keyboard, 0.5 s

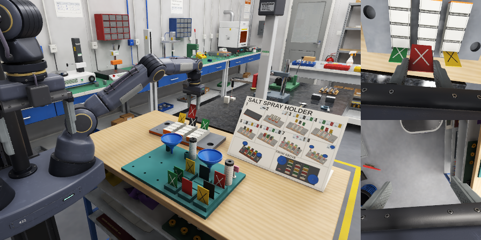R -281 219 431, 0 100 0, 65 0 76, 110. L 73 428 1211, 1 100 1, -81 0 58, 44. Base. Camera 601, 0 39 92, 100 0 0

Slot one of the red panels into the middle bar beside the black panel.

L> a11 f50 w9 k1 x10
